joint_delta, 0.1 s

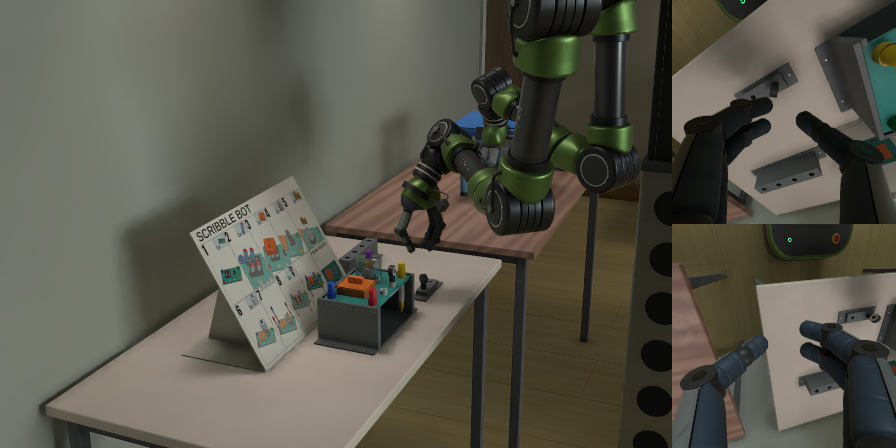R joints 24 -12 129 -24 -104 -125, 341 -352 952, 0 24 -97, -3 97 24, 30, tips 0 -24 146, 12 23 147, -12 23 146. L joints -50 8 95 -40 -106 -85, 411 -62 887, 4 -5 -100, 58 82 -2, 22, tips 0 20 145, 12 -19 146, -12 -20 147. Torso joints 694. Base. Camera -260 1708 1579, 42 -85 -32, -90 -43 -2

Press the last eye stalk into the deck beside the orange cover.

R500500499500501501499t500500500i500500500m500500500 L479520413505553485500t500499500i500501500m500501499 B500500500
